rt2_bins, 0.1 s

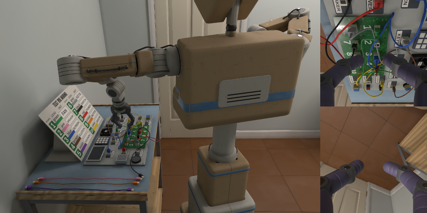R 322 -254 231, 17 4 -98, -26 97 -1, 26, tips 0 -21 146, 0 21 147. L 235 419 149, 28 -8 -96, 22 97 -1, 24, tips 0 21 146, 0 -20 146. Base. Camera -842 430 772, 88 -16 -45, -20 -98 -5

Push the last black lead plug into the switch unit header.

0 128 128 128 128 128 128 203 128 128 128 128 128 128 122 134 129 132 142 129 205 128 128 128 128 128 128 128 128 128
